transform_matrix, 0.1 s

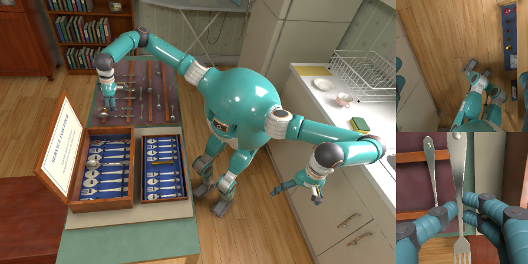R 473 -403 128, 1 3 -100, 66 75 3, 2, tips 0 -12 145, 12 7 146, -12 6 146. L 319 440 186, -1 0 -100, 57 -82 -1, 126, tips 0 75 145, 12 -74 147, -12 -74 147. Base. Camera 897 403 914, -56 -40 -73, -66 74 10
right matrix: -0.754 0.657 0.014 0.473 0.657 0.753 0.032 -0.403 0.010 0.033 -0.999 0.128; gripper: 0.002; thumb: 0.000 -0.012 0.145; index: 0.012 0.007 0.146; middle: -0.012 0.006 0.146
left matrix: 0.821 0.571 -0.009 0.319 0.571 -0.821 0.001 0.440 -0.007 -0.006 -1.000 0.186; gripper: 0.126; thumb: 0.000 0.075 0.145; index: 0.012 -0.074 0.147; middle: -0.012 -0.074 0.147
base: 0.000 0.000 0.000

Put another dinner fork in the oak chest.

right matrix: -0.759 0.651 0.013 0.507 0.652 0.758 0.021 -0.364 0.004 0.024 -1.000 0.126; gripper: 0.000; thumb: 0.000 0.004 0.137; index: 0.012 -0.003 0.141; middle: -0.012 -0.005 0.141
left matrix: 0.821 0.571 -0.010 0.319 0.572 -0.821 0.000 0.440 -0.008 -0.005 -1.000 0.186
